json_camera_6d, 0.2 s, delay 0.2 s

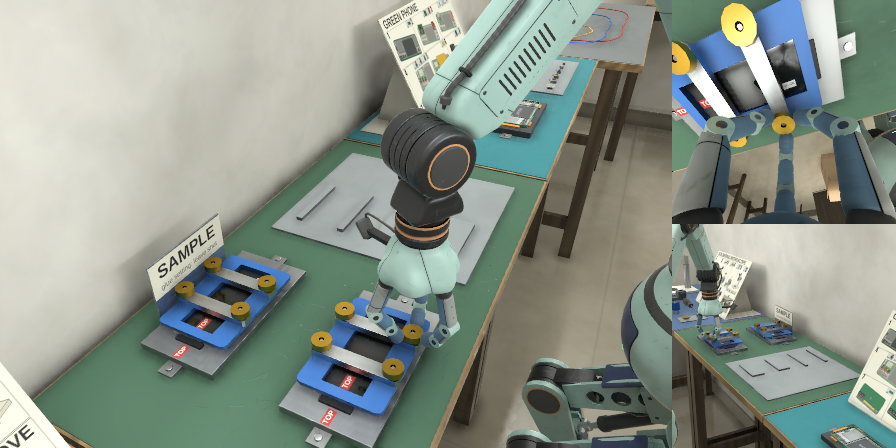R 99 135 692, 3 83 56, 98 -14 15, 25, tips 0 -21 146, 18 10 146, -14 12 144. Base. Camera 554, -2 -83 -56
{"arm": {"position": [0.099, 0.135, 0.692], "rotation": [-0.203, -0.545, 0.813, 0.979, -0.136, 0.153], "gripper": 0.025, "thumb": [0.000, -0.021, 0.146], "index": [0.018, 0.010, 0.146], "middle": [-0.014, 0.012, 0.144]}, "base": [0.000, 0.000, 0.000]}

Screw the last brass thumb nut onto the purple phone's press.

{"arm": {"position": [0.099, 0.135, 0.692], "rotation": [-0.249, -0.538, 0.805, 0.968, -0.162, 0.191], "gripper": 0.024, "thumb": [0.000, -0.022, 0.146], "index": [0.017, 0.009, 0.145], "middle": [-0.016, 0.009, 0.145]}, "base": [0.000, 0.000, 0.000]}
